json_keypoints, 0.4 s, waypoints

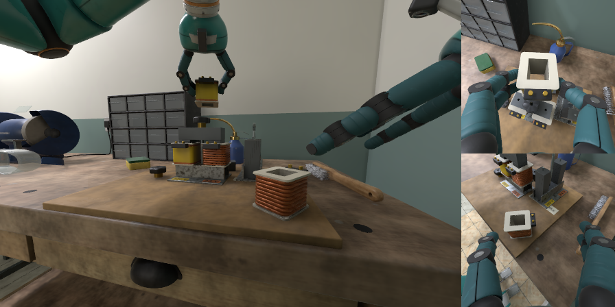R 423 -30 113, 45 65 -61, 84 -53 5, 126, tips 0 -75 146, 12 74 147, -12 74 147. L 537 245 234, 69 36 -63, 45 -89 -1, 51, tips 0 34 145, 12 -35 146, -12 -35 146. Base. Camera 185 35 117, 92 38 -12, 38 -92 0
{"right": {"points": [368.7, -107.6, 186.9, 360.9, 9.3, 109.5, 484.1, -68.8, 116.8], "thumb": [0.0, -74.9, 145.6], "index": [11.5, 73.6, 146.7], "middle": [-11.5, 73.6, 146.7]}, "left": {"points": [454.9, 202.2, 310.2, 553.4, 213.4, 233.8, 521.1, 276.9, 234.7], "thumb": [0.0, 33.8, 144.8], "index": [11.5, -34.7, 146.4], "middle": [-11.5, -34.5, 146.3]}, "base": [0.0, 0.0, 0.000]}

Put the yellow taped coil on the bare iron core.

{"right": {"points": [367.9, -108.0, 186.9, 360.1, 9.1, 109.6, 483.3, -69.1, 116.9]}, "left": {"points": [472.8, 110.2, 320.9, 552.2, 167.0, 245.6, 507.9, 202.1, 246.5], "thumb": [0.0, -0.1, 132.0], "index": [11.5, -6.2, 138.2], "middle": [-11.5, -6.0, 138.4]}}
